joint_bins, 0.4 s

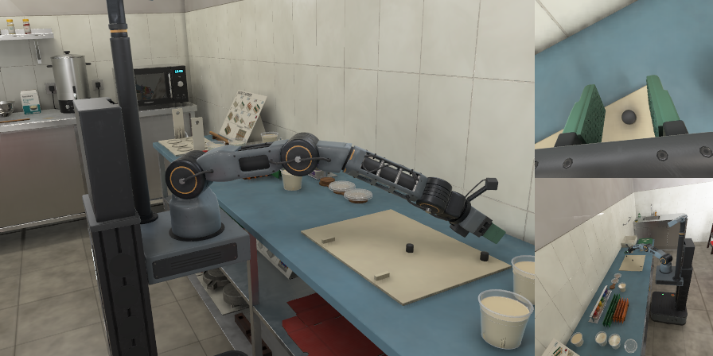R joints 39 72 41 51 20 119, 698 -450 890, 78 -28 -56, -34 -94 0, 46. Torso joints 466. Base. Camera -252 -1195 1390, 39 87 -30, 91 -42 -4

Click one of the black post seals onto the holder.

127 136 133 159 120 96 92 128 128 128 128
